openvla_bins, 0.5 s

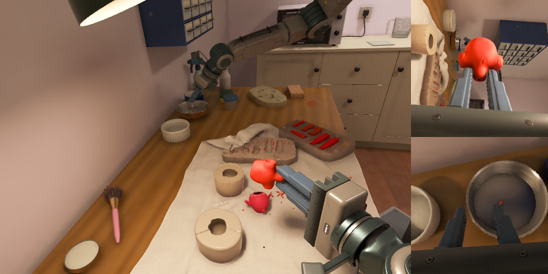R -45 -161 1010, -49 60 63, 39 -50 77, 34. L 136 72 424, -44 -41 80, -7 -87 -49, 19. Camera 481, -8 -85 -51

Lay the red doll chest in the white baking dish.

109 152 98 128 98 119 79 128 128 128 128 128 128 36
